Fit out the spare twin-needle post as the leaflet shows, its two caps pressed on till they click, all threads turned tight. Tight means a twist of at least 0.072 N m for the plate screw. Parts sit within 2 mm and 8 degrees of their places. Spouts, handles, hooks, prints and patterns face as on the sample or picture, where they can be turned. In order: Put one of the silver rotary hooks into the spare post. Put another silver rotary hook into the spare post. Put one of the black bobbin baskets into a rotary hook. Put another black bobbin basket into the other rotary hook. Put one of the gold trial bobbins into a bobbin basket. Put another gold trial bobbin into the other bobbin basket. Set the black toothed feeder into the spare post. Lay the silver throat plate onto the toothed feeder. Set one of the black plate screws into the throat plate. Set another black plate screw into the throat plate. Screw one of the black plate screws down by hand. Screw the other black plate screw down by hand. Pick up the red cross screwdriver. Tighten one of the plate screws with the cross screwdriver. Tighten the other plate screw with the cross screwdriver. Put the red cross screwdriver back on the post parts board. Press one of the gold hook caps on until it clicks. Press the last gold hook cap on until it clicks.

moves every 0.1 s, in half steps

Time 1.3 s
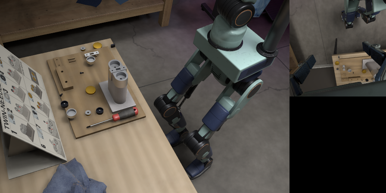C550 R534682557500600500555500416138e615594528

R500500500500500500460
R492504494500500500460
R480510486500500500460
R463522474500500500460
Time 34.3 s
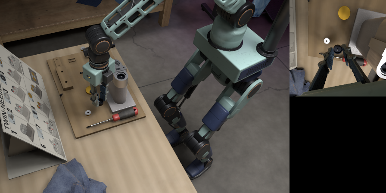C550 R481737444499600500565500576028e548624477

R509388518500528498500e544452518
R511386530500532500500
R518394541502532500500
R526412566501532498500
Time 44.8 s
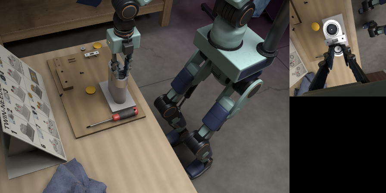C550 R499717458499600500591501542031e569604489

hold
hold
hold
hold
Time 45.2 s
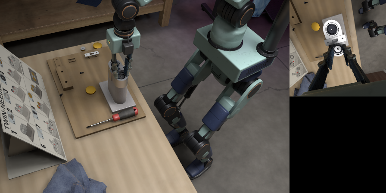C550 R499717458499600500591501542029e569604489

hold
hold
R498488500
R496472507500500498505
R479466534
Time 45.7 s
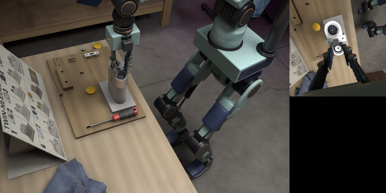C550 R498713459500600500591500542033e570604490

R463474560e493498514
R448496583
R442516592500500500500
R439530597
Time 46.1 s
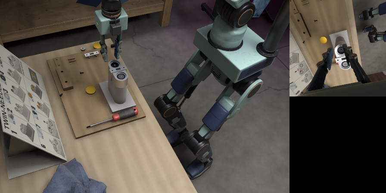C550 R487713477500600500591500541033e565605493

R439534595
R441540595
R441544595
R444548592
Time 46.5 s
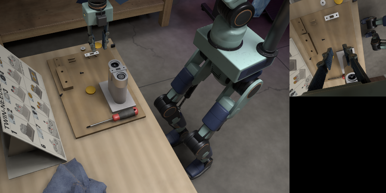C550 R474722498501600500591499541033e553611498

R445550589
R445554589e442546524
R445556585
R446560585
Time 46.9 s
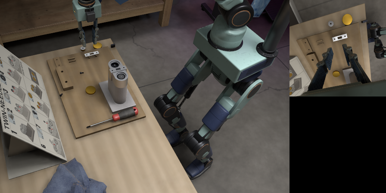C550 R462734517501600500591499542034e540621504

R448564583
R455564570
R466560554
R481550531
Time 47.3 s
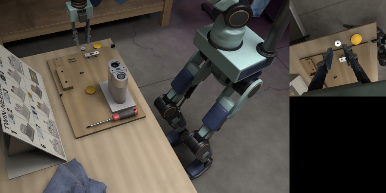C550 R454747531501600500591499542033e528634512

R495536512
R500518500
hold
hold
hold
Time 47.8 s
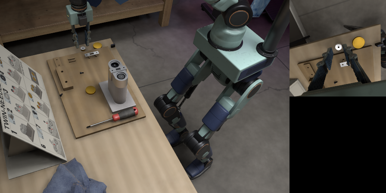C550 R453751531500600500591500542033e527636513

hold
R502510501
R505520503
R505524503
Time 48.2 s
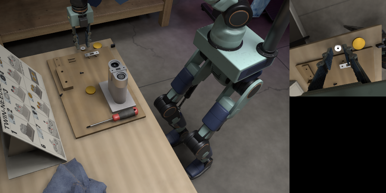C550 R454754532500600500591500542033e526637513

R502518500
R500512500
R500508500
R500506500
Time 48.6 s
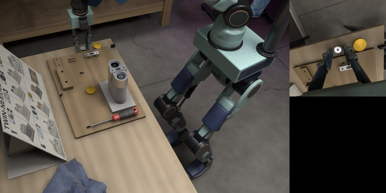C550 R454756532500600500591500542033e526638513

hold
hold
R500500500500500500485
hold
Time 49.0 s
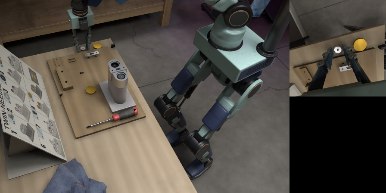C550 R454756532500600500591500542029e525639513

hold
hold
hold
hold
R503482497500500500497
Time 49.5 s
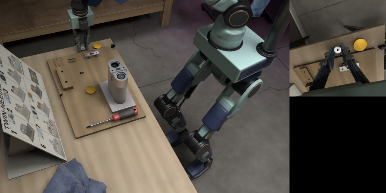C550 R454756531500600500591500542021e525639513

R508462490
R521442468e531454474
R534430444e544440461
R546424425e558432457
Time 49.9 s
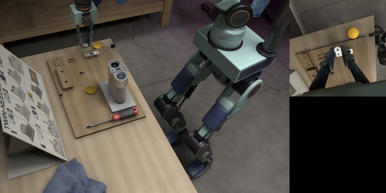C550 R460743523500600500591500542021e532629509

R554424417e564432458
R558428410e568436459
R558430410e567444463
R558434408
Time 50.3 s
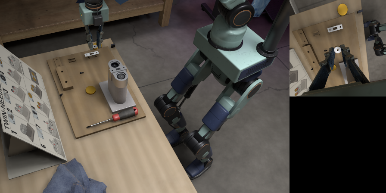C550 R472727504499600500591501541021e547615500

R560436407
R561440405
R563444404
R558454408
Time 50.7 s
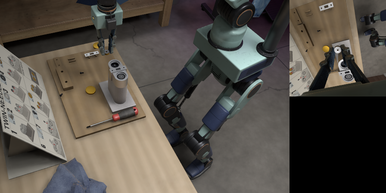C550 R485715483499600500591501541021e562606496

R552466417
R537486442
R522504464
R510508483
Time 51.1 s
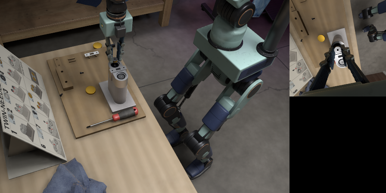C550 R492713472500600500591500541021e568603494

hold
hold
hold
R498508500
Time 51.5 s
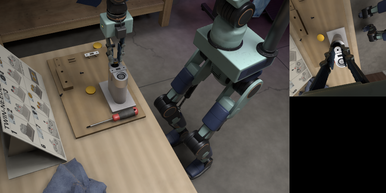C550 R493713472500600500591500541021e568603494

R499514502
R500514502
R500512500
hold
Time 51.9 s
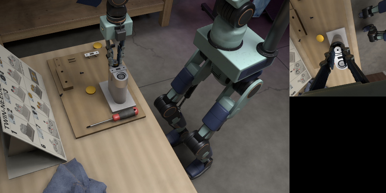C550 R493716472500600500591500541021e567604493

hold
hold
R500502500
R500504500
R502508500
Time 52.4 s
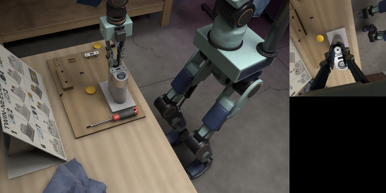C550 R492716472500600500591500541021e567604493

R502508500
R500506500
hold
hold
R500504500500500500508
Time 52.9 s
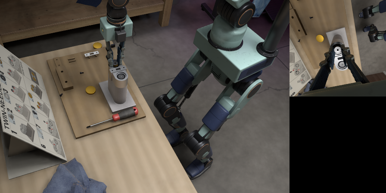C550 R493717472500600500591500541021e567604493

hold
hold
hold
hold
hold
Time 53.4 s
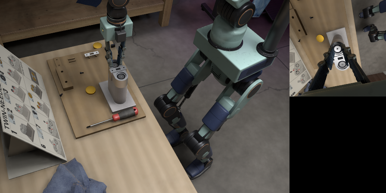C550 R492717472500600500591501541028e567604493

R501492504500504498490
R501480512498512499500
R499478531492534500491
R499488548487558499500
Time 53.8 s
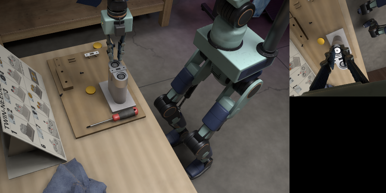C550 R493713476500600496597501524020e568603495

R499502556485570496500e509492518
R501508555485574496500
R503510553484576494500
R500512551484576494500
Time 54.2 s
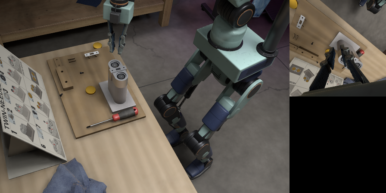C550 R493715488498599484595497469020e570601500

R502514549484574494500
R501514547484574492500
R501514545482574492500
R501516545479574491500
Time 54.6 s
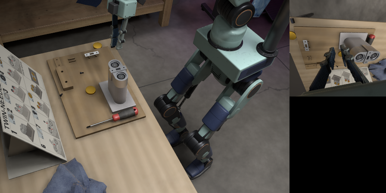C550 R493718498491596473564485425020e570600504

R504516542479572491500
R502516543479572489500
R504516540477572489500
R502518543475572490500
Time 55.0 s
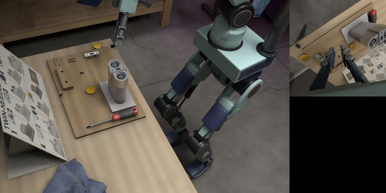C550 R494722507481591464514466407020e569600508

R504518540473570490500
R503518538470568489500e485506514
R503520538468568487500
R503520538466568488500
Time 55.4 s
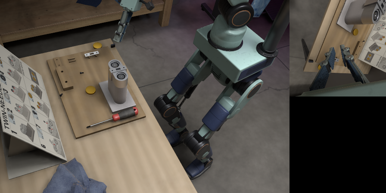C550 R494726515470585457470449419020e566602512

R504522540464566488500
R505522538462564489500
R503524538458562490500
R503524538454562490500
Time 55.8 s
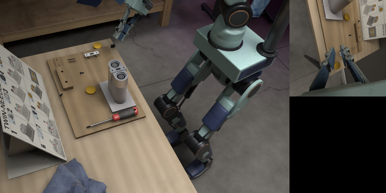C550 R495731524453573451432435467020e558605518

R504526540453560491500
R505526538451556491500
R505528538447552492500
R505530538442552491500
